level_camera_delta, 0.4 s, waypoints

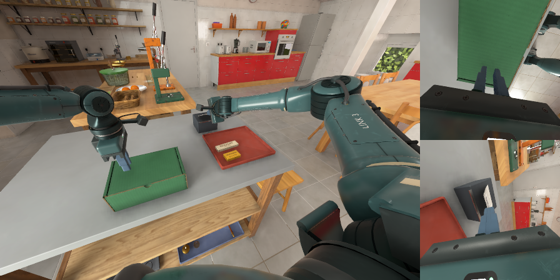R -3 311 664, -31 50 81, -19 -87 46, 0. L -265 324 314, -1 100 3, 36 3 -93, 16. Base. Head -26 36. Camera 447, 0 59 81, 100 0 0

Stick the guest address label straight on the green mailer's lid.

R473480452500500500501 L453500531497500499484 B500500500 E500500
